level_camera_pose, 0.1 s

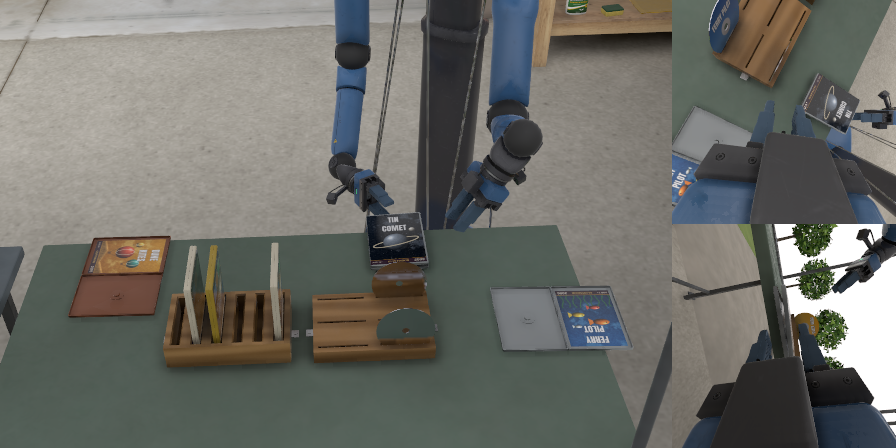R 99 1296 1667, 50 1 -87, 1 -100 0, 41. L 230 1097 1374, -53 84 -8, -34 -12 93, 28. Base. Camera 1303, -1 63 78, 100 2 0
R525824667550501413501400500041 L558774594447584492466488593028 B500500500

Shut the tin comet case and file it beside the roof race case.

R525824667550501413501400499041 L557774593
